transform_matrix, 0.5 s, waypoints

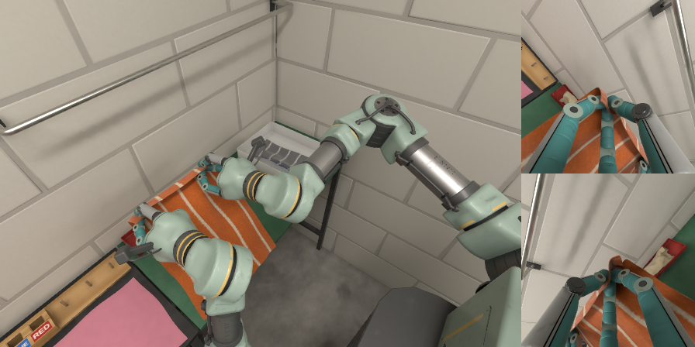R 657 -56 1178, 97 1 -24, -24 0 -97, 0, tips 0 -5 148, 6 7 148, -6 7 146. L 657 113 1176, 97 0 -24, 24 0 97, 0, tips 0 6 148, 6 -5 147, -7 -6 148. Base. Camera 260 215 1625, 45 -53 -72, -78 -62 -3
right matrix: 0.007 -0.236 0.972 0.657 -1.000 -0.001 0.007 -0.056 0.000 -0.972 -0.236 1.178; gripper: 0.000; thumb: 0.000 -0.005 0.148; index: 0.006 0.007 0.148; middle: -0.006 0.007 0.146
left matrix: -0.004 0.240 0.971 0.657 1.000 -0.002 0.005 0.113 0.003 0.971 -0.240 1.176; gripper: 0.000; thumb: 0.000 0.006 0.148; index: 0.006 -0.005 0.147; middle: -0.007 -0.006 0.148
base: 0.000 0.000 0.000

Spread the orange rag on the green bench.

right matrix: 0.007 -0.371 0.928 0.626 -1.000 0.000 0.008 -0.062 -0.003 -0.929 -0.371 1.173; gripper: 0.016; thumb: 0.000 0.016 0.135; index: -0.016 -0.010 0.130; middle: 0.011 -0.006 0.133
left matrix: -0.008 0.375 0.927 0.626 1.000 0.002 0.008 0.109 0.001 0.927 -0.375 1.173; gripper: 0.019; thumb: 0.000 -0.015 0.136; index: -0.016 0.009 0.131; middle: 0.017 0.009 0.131
